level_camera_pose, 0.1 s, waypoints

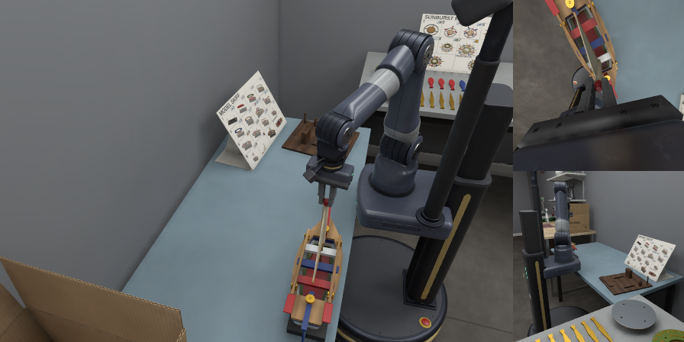R 157 709 723, -1 100 -2, -89 0 45, 15. Base. Camera 1788, -3 64 77, 100 4 0
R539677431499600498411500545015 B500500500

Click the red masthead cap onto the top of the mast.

R539677431499600498411500545040
